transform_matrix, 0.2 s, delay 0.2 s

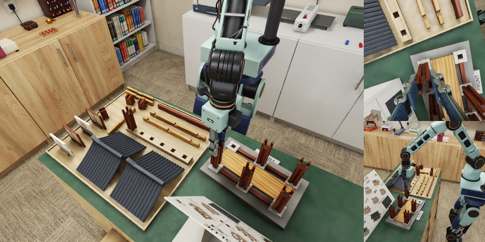R 498 207 144, 1 -1 -100, -99 11 -1, 25. Base. Camera 877 382 691, -54 -43 -72, -58 81 -6
matrix: -0.108 -0.994 0.009 0.498 -0.994 0.108 -0.008 0.207 0.007 -0.010 -1.000 0.144; gripper: 0.025
base: 0.000 0.000 0.000

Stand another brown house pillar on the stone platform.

matrix: -0.108 -0.994 0.009 0.497 -0.994 0.108 -0.008 0.206 0.007 -0.010 -1.000 0.135; gripper: 0.014
